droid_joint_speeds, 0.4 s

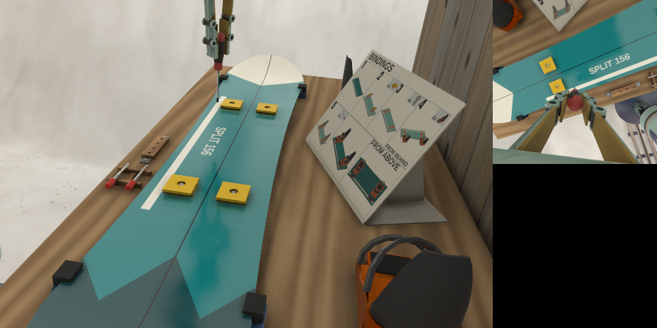R joints 59 24 104 9 50 57, 436 -602 206, 13 1 -99, -84 53 -11, 32. Torso joints 20. Base. Camera -764 -834 483, 88 10 -46, 14 -99 7

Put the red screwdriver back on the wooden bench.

[0.47, -0.18, 0.47, 0.54, -0.22, -0.33, 0.87, 0.000, 0.000, 0.000, 0.000]
